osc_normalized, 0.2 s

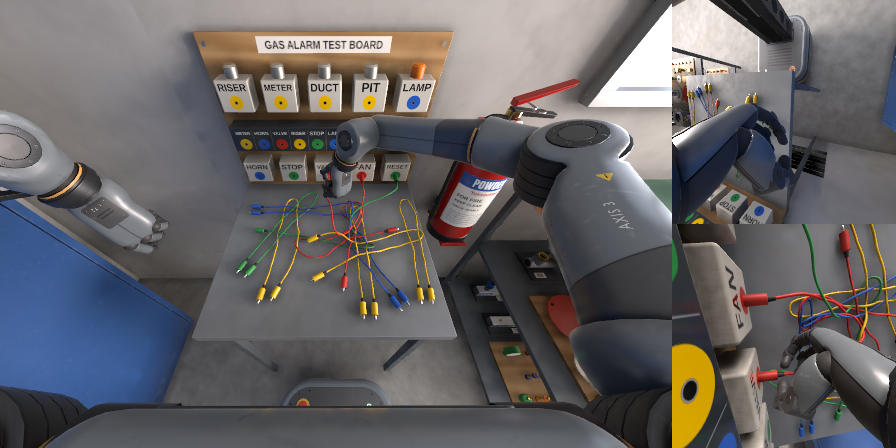R 670 31 836, 57 63 -53, -42 -33 -85, 7, tips 17 30 108, 25 63 109, 6 43 75, -13 41 67. L 407 371 944, 62 31 -73, 44 63 64, 6, tips 17 -30 107, 25 -62 109, 6 -44 75, -13 -40 67. Base. Head 0 50. Camera 128 0 1282, 65 0 -76, 0 -100 0

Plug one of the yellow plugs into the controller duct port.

[-0.059, -0.036, 0.034, 0.000, 0.000, 0.000, 0.86, 0.000, 0.000, 0.000, 0.000, 0.000, 0.000, 0.000, 0.000, 0.000, 0.000, 0.000, 0.000, 0.000, 0.000, 0.000, 0.000, 0.000, 0.000, 0.87, 0.000, 0.000, 0.000, 0.000, 0.000, 0.000, 0.000, 0.000, 0.000, 0.000, 0.000, 0.000, 0.000, 0.000, 0.000, 0.000, 0.000]
